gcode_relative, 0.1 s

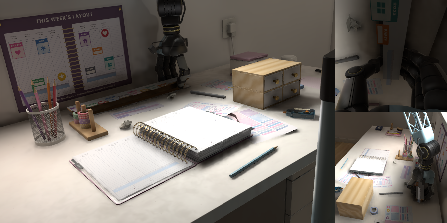R 690 -502 28, 2 0 -100, 97 -23 2, 34, tips 0 -30 176, 30 27 178, 0 27 177, -30 27 177. Base. Camera -101 385 361, 65 -68 -36, -74 -66 -9

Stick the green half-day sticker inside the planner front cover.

G91 G1 X0.0 Y0.0 Z0.0 A0.0 B0.0 C0.0 S19.4
M100 (thumb) 0.0 -16.0 6.0
M100 (index) 0.0 7.1 2.0
M100 (middle) 0.0 8.3 2.4
M100 (ring) 0.0 7.0 2.0
